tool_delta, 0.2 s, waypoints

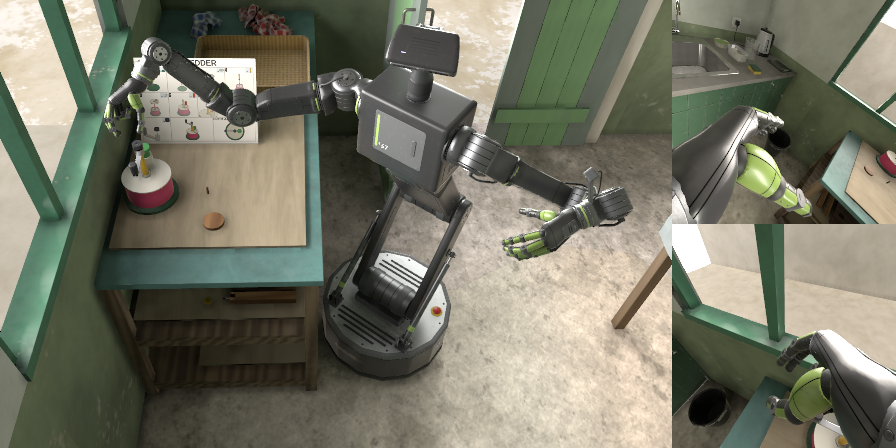R -521 1129 1262, 12 81 -58, -98 0 -21, 41, tips 15 19 124, 23 75 126, 6 75 125, -10 40 66, -21 39 60. L 460 1119 940, -75 50 43, 49 -1 87, 96, tips 15 12 123, 21 -106 124, 4 -106 125, -13 -107 122, -28 -104 102. Base. Camera 1575, 2 77 64, 100 -3 0

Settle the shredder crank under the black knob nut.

R525494506502506497499t500500500l500500500 L500500500500500500500 B500500500
